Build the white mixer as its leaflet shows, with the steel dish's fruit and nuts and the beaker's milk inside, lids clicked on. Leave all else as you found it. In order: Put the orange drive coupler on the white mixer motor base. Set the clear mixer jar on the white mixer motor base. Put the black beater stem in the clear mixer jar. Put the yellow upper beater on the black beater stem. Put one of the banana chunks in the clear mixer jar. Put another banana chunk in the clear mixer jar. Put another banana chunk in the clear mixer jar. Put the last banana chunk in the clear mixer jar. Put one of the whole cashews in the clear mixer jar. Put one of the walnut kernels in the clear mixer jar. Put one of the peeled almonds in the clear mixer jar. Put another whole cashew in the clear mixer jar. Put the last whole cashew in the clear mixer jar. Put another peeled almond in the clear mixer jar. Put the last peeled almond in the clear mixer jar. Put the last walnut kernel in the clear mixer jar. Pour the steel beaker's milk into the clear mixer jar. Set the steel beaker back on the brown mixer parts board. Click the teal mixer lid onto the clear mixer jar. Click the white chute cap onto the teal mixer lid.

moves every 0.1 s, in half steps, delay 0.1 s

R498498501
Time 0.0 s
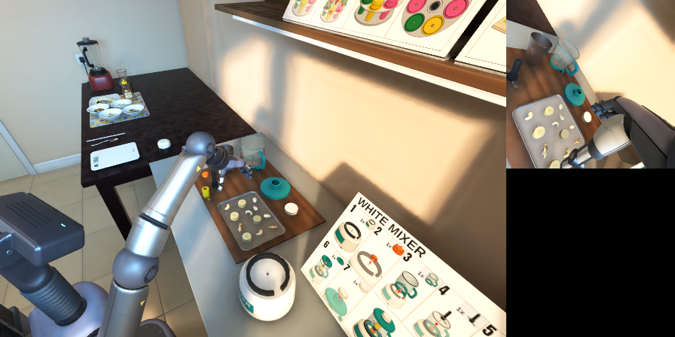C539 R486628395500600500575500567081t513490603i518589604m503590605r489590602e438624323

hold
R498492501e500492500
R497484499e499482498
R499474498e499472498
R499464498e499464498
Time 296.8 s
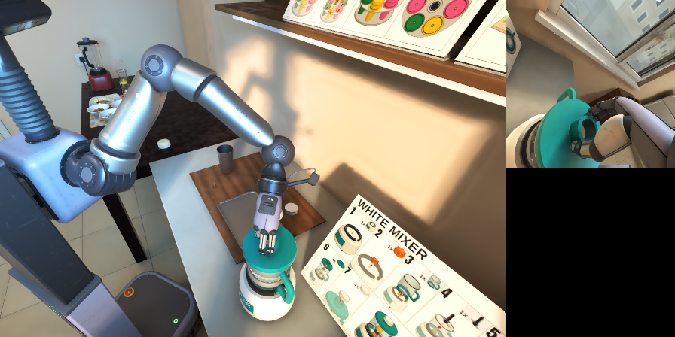C539 R509621335500600499470499405038t513512605i520562605m504563605r492536547e455541385

R498452502t500494500i500507500m500507500r500499502
R501426508500496500500t500489500i500514500m501515500r500499504
R503410518500492500500t500491500i500512500m501511500r500499504
R511418537500488500500t500495500r500499505e466480501
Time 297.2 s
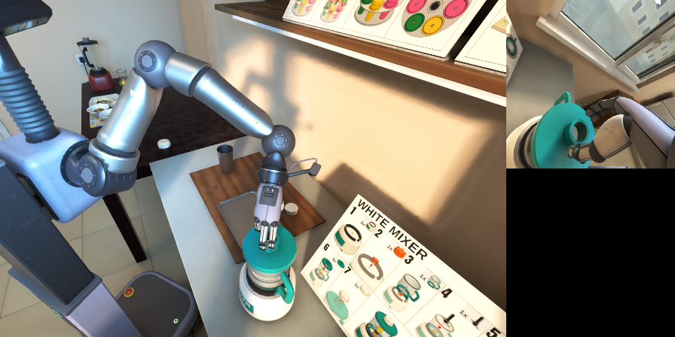C539 R510611336500600500473500404061t512502605i520575605m505576605r492535550e450538386

R518440556500486500500t500499500r500499504
R528476581500482500500r500500504
R536506599500480500500t500501500r500500502
R539532614500476500500
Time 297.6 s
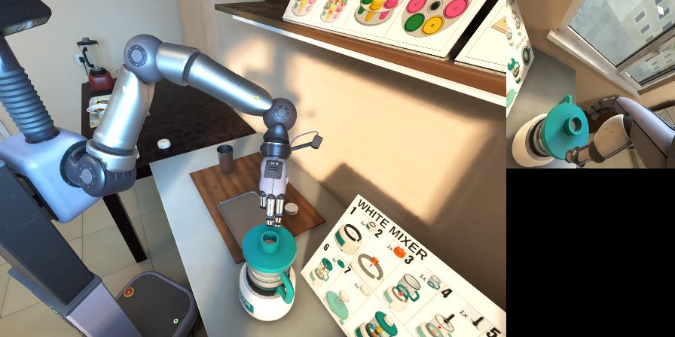C539 R514605347500600500482500402063t512501605i520577605m505577605r492534555e447538389

R541550618500474500500
R539564616502470500500e521532540
R537572611502470500500e523534538
R536580605502468500500e525540536
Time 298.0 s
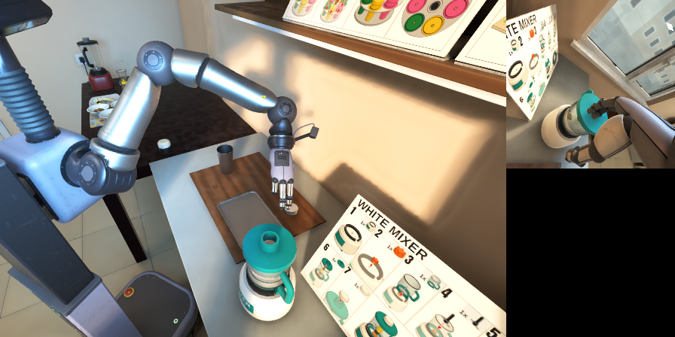C539 R521614366500600500498500400063t512502605i520577605m505577605r492534555e450543396

R536584603500468500500e527546540
R534588601500468500500
R532590597502468498500
R531596593502470498500
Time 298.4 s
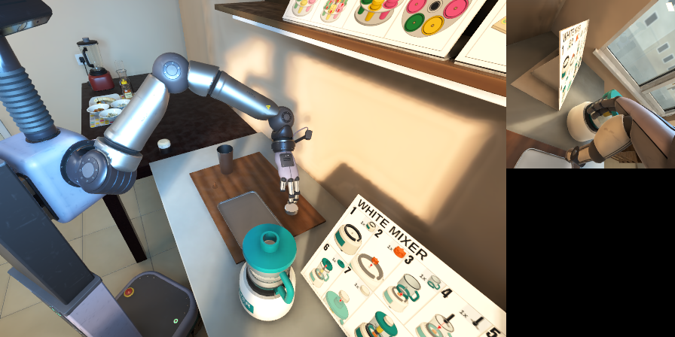C539 R527627381500600499514499401063t512502605i520577605m505577605r492534555e454549401

R531598591502470498500
R531600589502472500500
R529600585500472500500
R526596578500476500500
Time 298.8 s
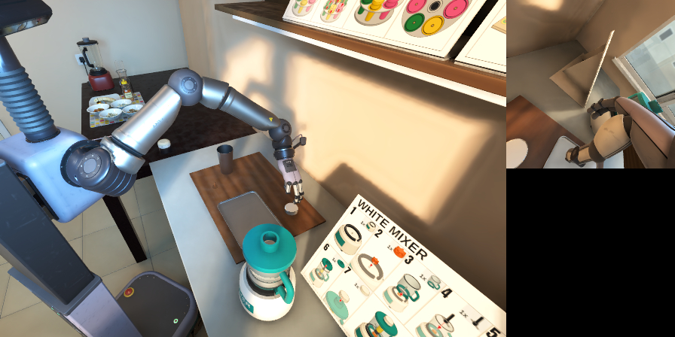C539 R533645398500600500532500405063t512502605i520577605m505577605r492534555e460564410

R522590570500478500500
R517582560502482498500
R514576547502486498500
R509566533
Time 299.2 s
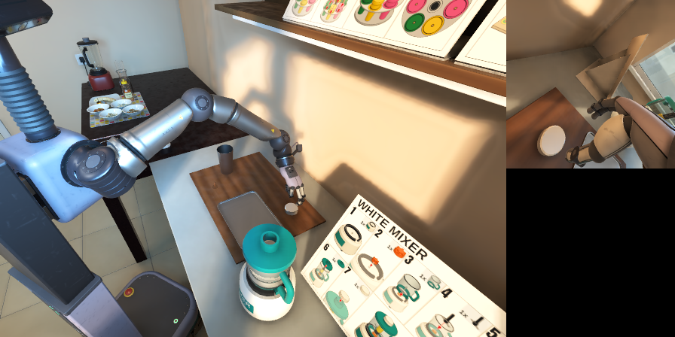C539 R536659408500600499542500409063t512502605i520577605m505577605r492534555e463574413

R506558521502494500500
R503544512
R500532506
R498518502
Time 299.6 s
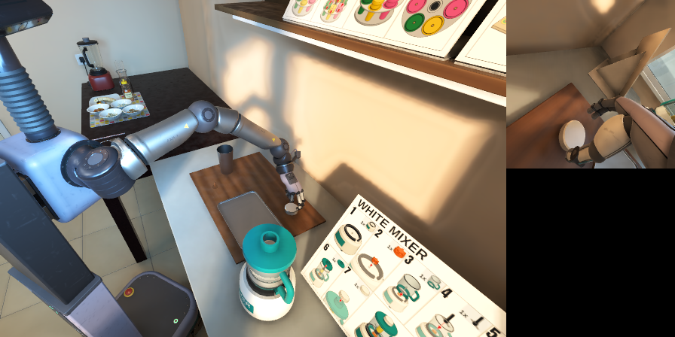C539 R538668411499600500545500411063t512502605i520577605m505577605r492534555e465583414

R498510500
hold
hold
hold
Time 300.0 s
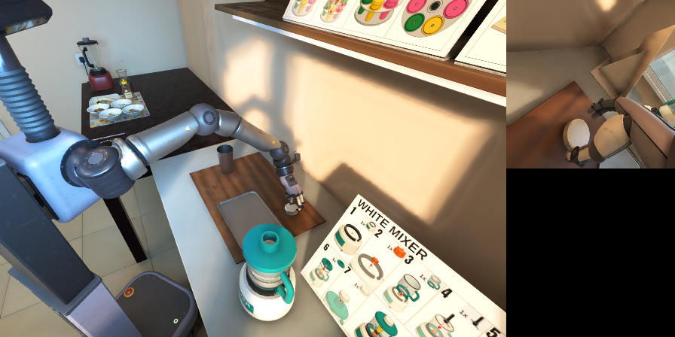C539 R538670411500600500545500411063t512502605i520577605m505577605r492534555e465586414

hold
hold
R494506496
R491514491
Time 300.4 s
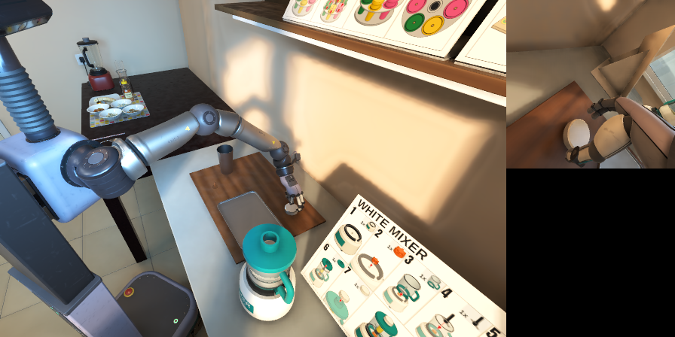C539 R538671411500600500545500411063t512502605i520577605m505577605r492534555e465586414

R489522491498500498500
R489526493
R492524495
R496520498
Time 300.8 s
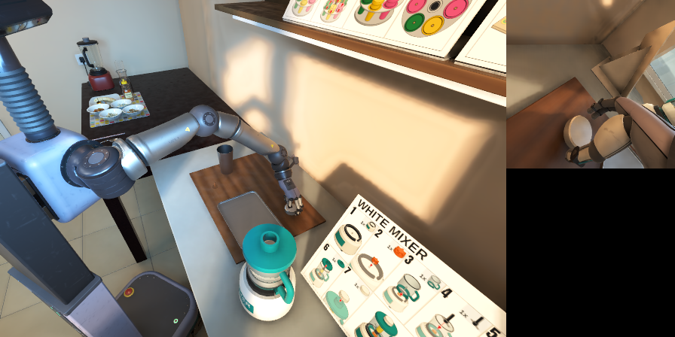C539 R537674410500600500545499411063t512502605i520577605m505577605r492534555e465587415

hold
hold
hold
hold
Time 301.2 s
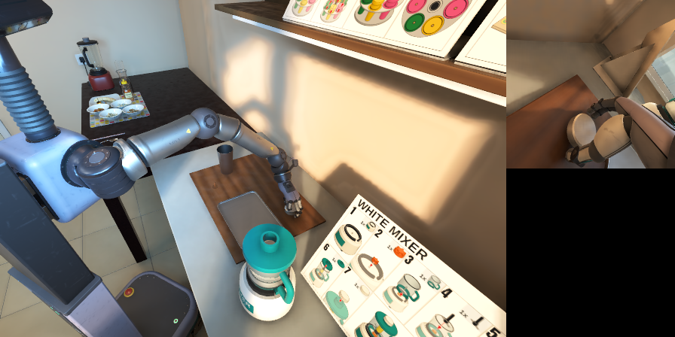C539 R537676410500600500545499411063t512502605i520577605m505577605r492534555e465589415

hold
hold
hold
hold
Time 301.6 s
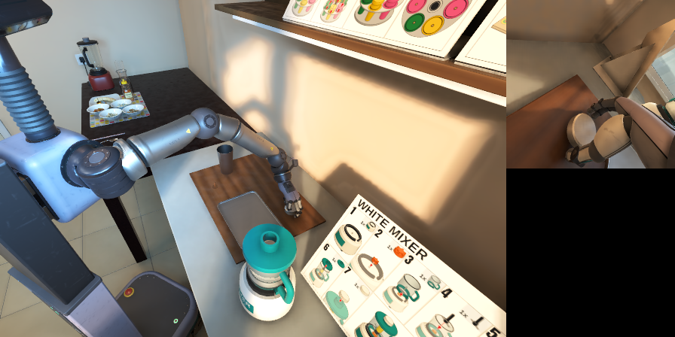C539 R537676410500600500545499411063t512502605i520577605m505577605r492534555e465589415

R498498500502500500500t500501500i500498500m500498500
R498498500502498500500t500505500i500494500m500495500
R498498500502496500500
Rt500504500i500494500m500495500
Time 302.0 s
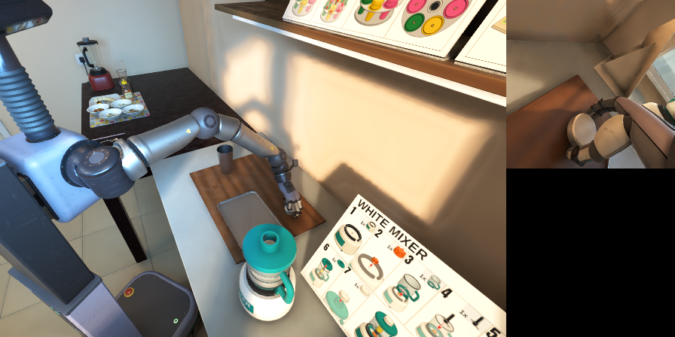C539 R537677410500600500546500411055t512505605i520572605m505573605r492534555e465589414

R498498500500496500500t500504500i500494500m500495500
R498498500500496500500t500504500i500495500m500495500
R498498500500496500500t500504500i500495500m500495500
Rt500499500i499500500m500495500
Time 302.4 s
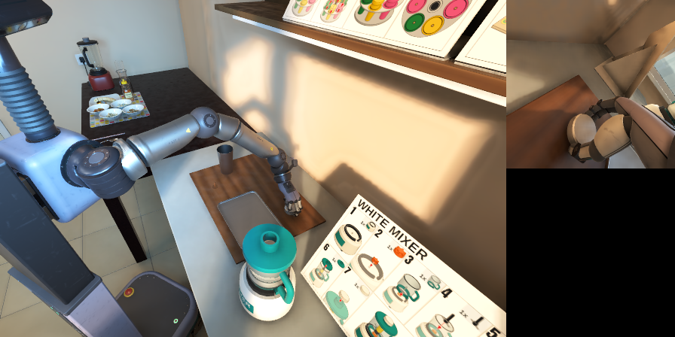C539 R537677410500600501548500412047t512508605i520567605m505567605r492534555e465588415

Rt500501500m500499500
Rt501510499i500496500m500497499r500500499
Rt501520498i500491499m500493498r500500497
Rt502525496i499488498m500489497
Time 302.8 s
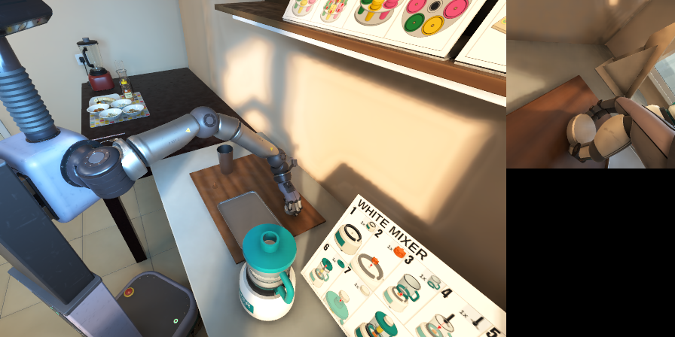C539 R537677410500600501548500412045t513509604i520566605m505566605r492534555e465588415

Rt501523496
R496490498t502524496i499486498m500487497r500500498
R496478498t502524495r500500498
R496460498498502500500i499487498r500500498
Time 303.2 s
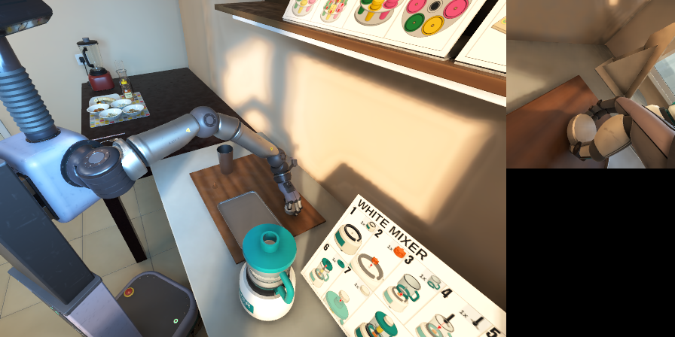C539 R537676410500600500548500412043t513510605i520565605m505565605r492534551e465588415

R498442498498508500500
R495424492500514500500r500501498e497448490
R492410479500520500500e495434484
R485398463500526500500
